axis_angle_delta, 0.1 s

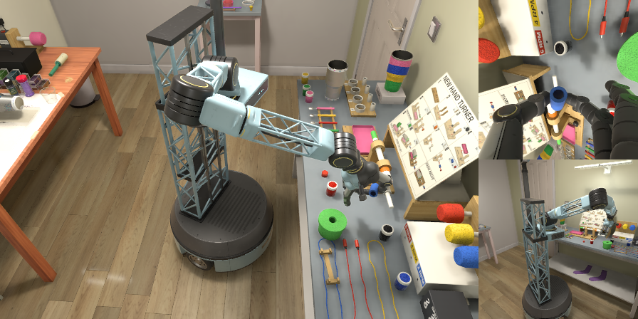R 751 -161 184, 42 39 -82, -83 -19 -52, 22, tips 0 -25 175, 30 94 176, 0 21 177, -30 94 176. Base. Camera 743 -1064 1132, -35 62 -70, 88 47 -3

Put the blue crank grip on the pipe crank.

position: 1.8 0.0 -1.2; rotation: 0.55 0.50 0.67 6.7; gripper: 0.7; thumb: 0.0 1.3 -0.4; index: 0.0 0.0 0.0; middle: 0.0 -2.0 -0.8; ring: 0.0 0.0 0.0
base: 0.0 0.0 0.0
